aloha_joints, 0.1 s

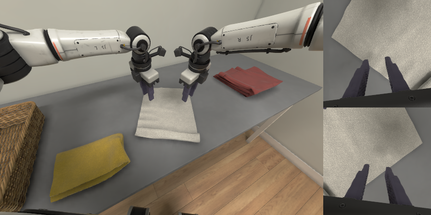R joints 116 11 -126 73 -63 63 0, 589 -74 873, 20 3 -98, 76 -63 13, 38. L joints 103 23 -103 79 -87 78 12, 581 117 872, 20 0 -98, -67 -73 -14, 38. Torso joints 264. Base. Head 6 46. Camera 150 9 1235, 69 7 -72, 10 -100 0
[1.790, 0.410, -1.792, 1.380, -1.514, 1.358, 0.211, 0.30, 2.017, 0.192, -2.201, 1.268, -1.101, 1.094, -0.001, 0.30, 0.264, 0.000, 0.000, 0.000, 0.099, 0.799]

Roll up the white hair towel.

[1.790, 0.377, -1.809, 1.310, -1.541, 1.334, 0.322, 0.30, 1.997, 0.170, -2.201, 1.212, -1.142, 1.074, 0.126, 0.30, 0.263, 0.000, 0.000, 0.000, 0.098, 0.799]
